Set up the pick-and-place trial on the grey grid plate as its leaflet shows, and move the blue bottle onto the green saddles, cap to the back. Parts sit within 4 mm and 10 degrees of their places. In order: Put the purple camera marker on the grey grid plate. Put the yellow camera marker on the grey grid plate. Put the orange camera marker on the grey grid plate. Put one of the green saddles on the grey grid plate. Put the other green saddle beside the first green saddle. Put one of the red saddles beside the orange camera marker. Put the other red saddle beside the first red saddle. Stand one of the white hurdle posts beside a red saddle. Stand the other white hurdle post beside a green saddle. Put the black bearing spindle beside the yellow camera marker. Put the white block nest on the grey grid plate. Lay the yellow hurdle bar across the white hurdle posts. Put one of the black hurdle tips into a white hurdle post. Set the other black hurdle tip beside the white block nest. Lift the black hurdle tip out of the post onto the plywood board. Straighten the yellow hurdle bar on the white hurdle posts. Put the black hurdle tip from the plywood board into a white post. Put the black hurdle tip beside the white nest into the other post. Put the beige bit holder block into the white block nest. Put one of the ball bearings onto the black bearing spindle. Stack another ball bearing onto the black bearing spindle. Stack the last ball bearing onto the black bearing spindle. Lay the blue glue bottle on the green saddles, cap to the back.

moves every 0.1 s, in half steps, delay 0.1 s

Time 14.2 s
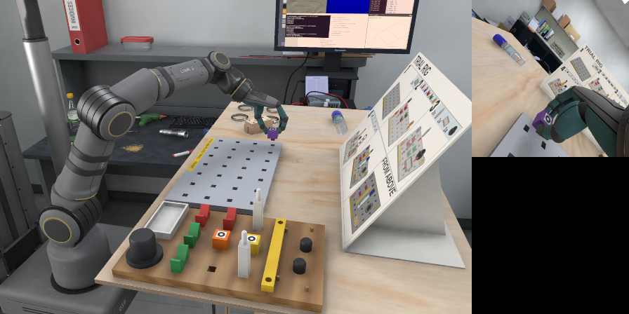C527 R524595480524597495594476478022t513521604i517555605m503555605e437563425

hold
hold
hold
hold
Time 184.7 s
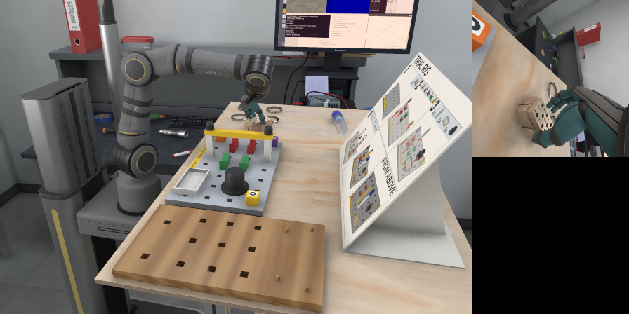C527 R515600515537590523447500585047t512510605i518569605m504569605e438558499

hold
hold
R502500496t500505500i500495500m500495500
R501500492
Rt500505500i500495500m500495500
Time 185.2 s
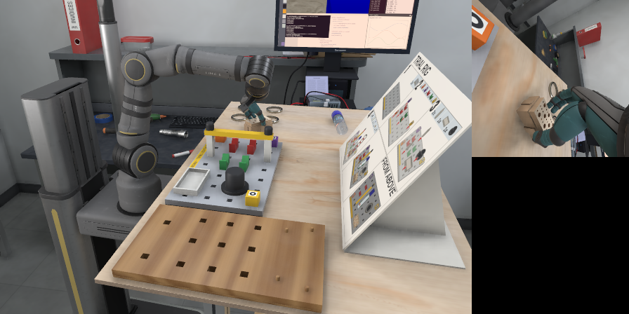C527 R515601515537590523446500584043t512511605i518567605m504567605e438557499

Rt500504500i500495500m500495500
Rt500504500i500495500m500495500
Rt500504500i500495500m500495500
Rt500504500i500494500m500495500
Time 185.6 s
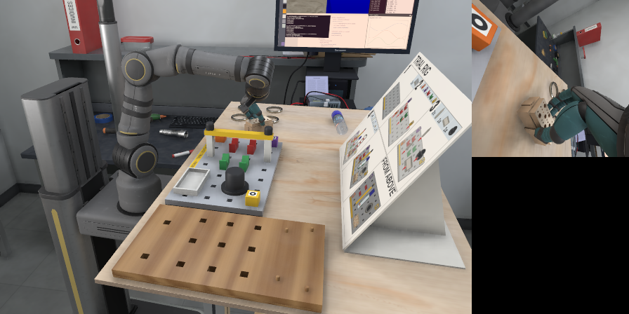C527 R515601514537590523447500584033t513516605i518561606m504561605e438558499

Rt500501500i500499500m499500500
Rt501508498i500495498m500499499
R501496498500502500500t501516496i499491497m500497498
R501474498500510500500t502521495i499488497m500494498
R500450500500522500500t501519495
